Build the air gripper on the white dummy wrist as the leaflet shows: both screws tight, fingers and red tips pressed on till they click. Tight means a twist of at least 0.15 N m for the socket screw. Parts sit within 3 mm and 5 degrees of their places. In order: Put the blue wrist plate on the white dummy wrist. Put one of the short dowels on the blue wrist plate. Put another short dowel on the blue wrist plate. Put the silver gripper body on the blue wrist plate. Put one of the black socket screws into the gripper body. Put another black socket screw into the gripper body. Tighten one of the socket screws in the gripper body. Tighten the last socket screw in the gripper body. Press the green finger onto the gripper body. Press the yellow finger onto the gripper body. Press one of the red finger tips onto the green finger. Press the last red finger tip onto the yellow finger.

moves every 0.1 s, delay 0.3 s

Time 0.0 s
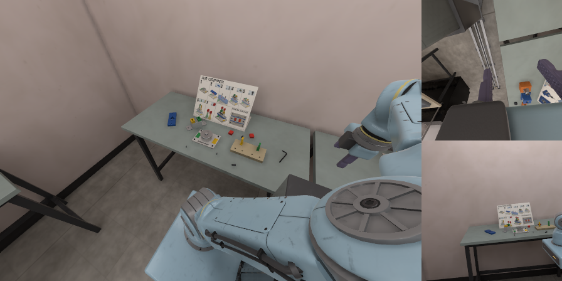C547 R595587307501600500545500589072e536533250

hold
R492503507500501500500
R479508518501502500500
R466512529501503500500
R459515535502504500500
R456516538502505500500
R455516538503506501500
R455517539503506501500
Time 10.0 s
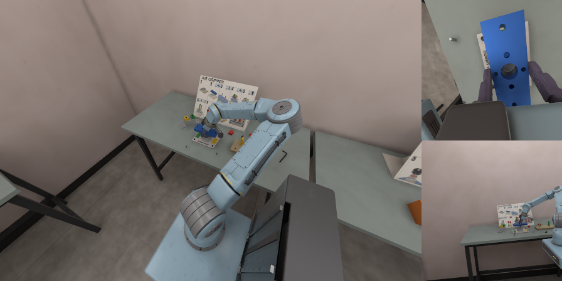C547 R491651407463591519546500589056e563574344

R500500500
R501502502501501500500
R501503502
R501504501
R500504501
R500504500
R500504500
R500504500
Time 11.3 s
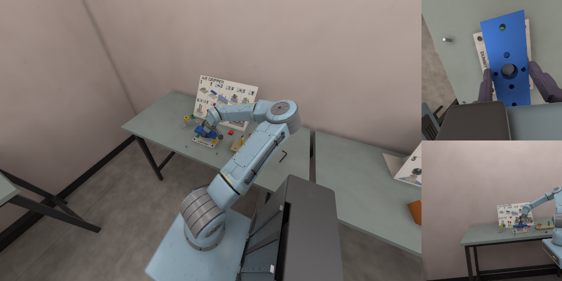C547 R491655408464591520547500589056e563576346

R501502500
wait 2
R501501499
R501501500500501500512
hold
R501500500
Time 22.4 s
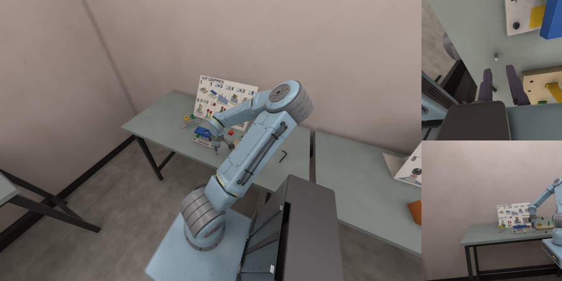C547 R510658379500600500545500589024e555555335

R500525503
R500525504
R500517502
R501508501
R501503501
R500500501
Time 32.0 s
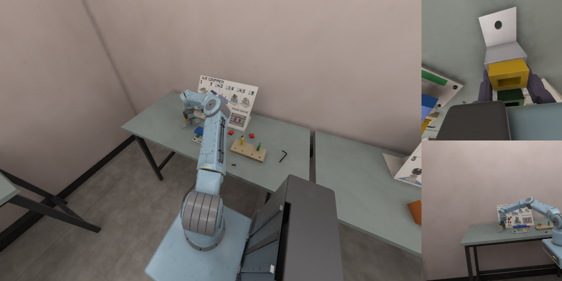C547 R466665449500600500455500590044e508594382

R500499500500500500490
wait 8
R500487500
R500475500
R501470499500505500500
R502472498500512500500
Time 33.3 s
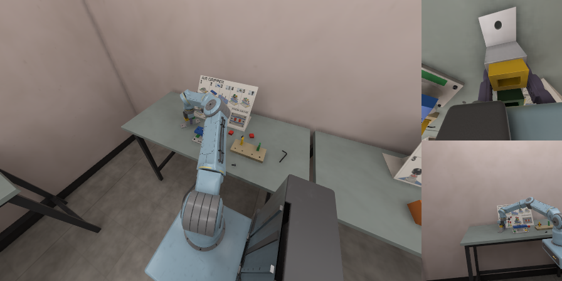C547 R466665448500600500455500590043e508593382

R504475497500521500500
R505478495501529500500
R506481494500535500500
R506482495500536500500
R507485494500536499500
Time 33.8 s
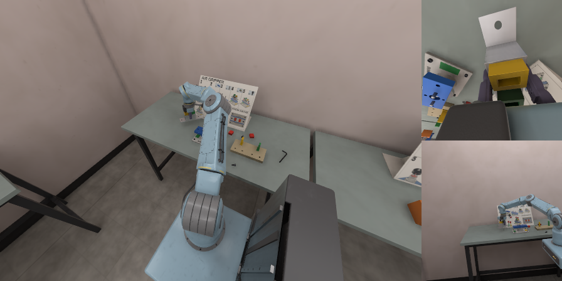C547 R467651447500600500478500598044e509585379

R508487493500537499500
R509489492500537500500
R509491492500536500500
R509494491500536499500
R510495491500537499500
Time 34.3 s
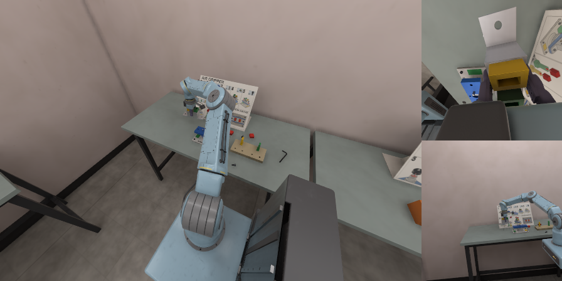C547 R471644444500600499545501589044e513578375

R510496490500538499500
R510496491500537499500
R509497491500537499500
R509497491500536499500
R510497491500537499500e504487491
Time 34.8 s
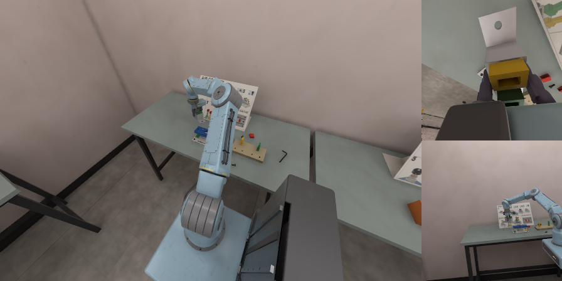C547 R476642439500600500592500539044e518572371

R510497491500537499500e503487491
R509497491500537499500e503488492
R510497491500537499500e504489492
R510497490500537499500e508493493
R510496491500537500500e511496493
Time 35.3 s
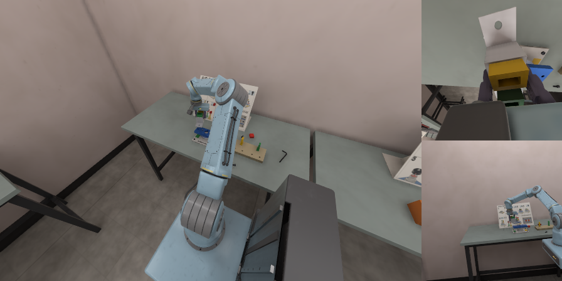C547 R481641434500600500596500472044e521566367

R510497491500537500500
R511497490499537499500
R511496489499536499500
R511497489499537499500
R512496489500537500500e511494491
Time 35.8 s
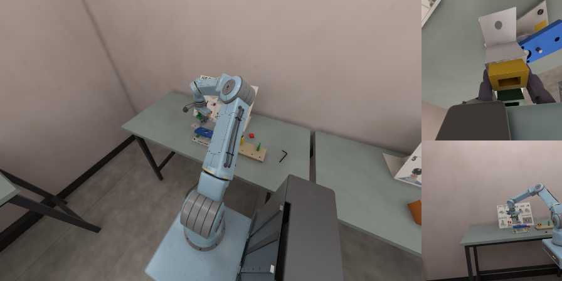C547 R486640430500600500555500417044e525562362

R512496488500537500500e514495491
R515497487499536500500e509491489
R513497486499534499500
R512501488500528499500
R509505491500519500500
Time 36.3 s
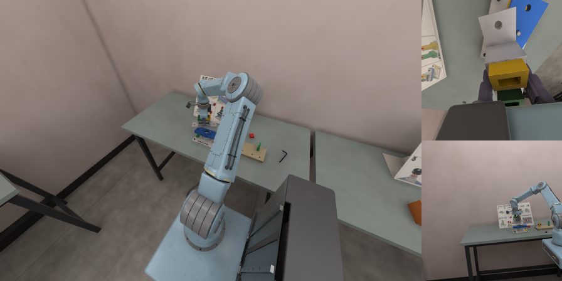C547 R492640423500600500489500401044e529558357

R505508496499510500500
R501508499
R499506499
hold
R500499500
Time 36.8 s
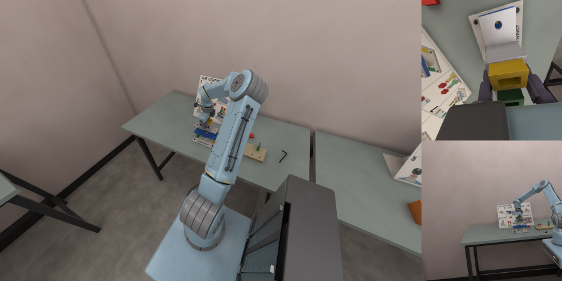C547 R497642419501600499453500412043e530556355

hold
hold
hold
hold
hold
